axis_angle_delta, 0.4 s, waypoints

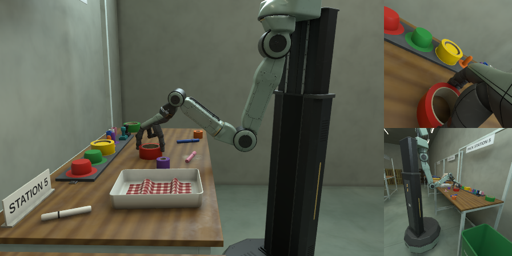R 498 -310 885, 0 0 -100, 63 -78 0, 99, tips 19 0 149, 31 118 151, 8 117 151, -14 49 72. Base. Camera 962 826 1246, -50 -84 -22, -86 51 1

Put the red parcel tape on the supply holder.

position: 2.9 0.7 3.6; rotation: 0.14 0.16 0.98 0.8; gripper: 8.4; thumb: 0.1 2.6 0.1; index: -0.1 -1.3 0.2; middle: 0.0 -1.2 0.0; ring: 0.0 0.1 -0.3
